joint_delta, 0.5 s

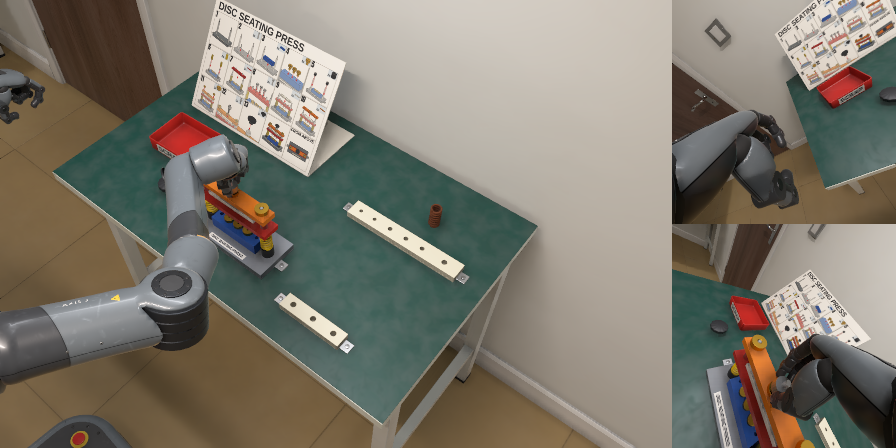R joints 70 43 -78 86 66 -40 23, 676 -28 191, 2 0 -100, 74 67 2, 20, tips 18 28 123, 25 64 125, 6 64 124, -14 43 56. L joints -20 72 6 119 45 -57 43, 491 469 204, 1 -1 -100, -97 -26 0, 19, tips 17 -22 108, 26 -70 109, 6 -44 75, -13 -40 67. Torso joints 729. Base. Camera 169 -817 1222, 45 42 -79, 69 -72 0

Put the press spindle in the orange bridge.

R500498501496502500497504t500499500i500501500m500503500r500500500 L501500499500500500500500t500500500i500500500m500500500r500500499
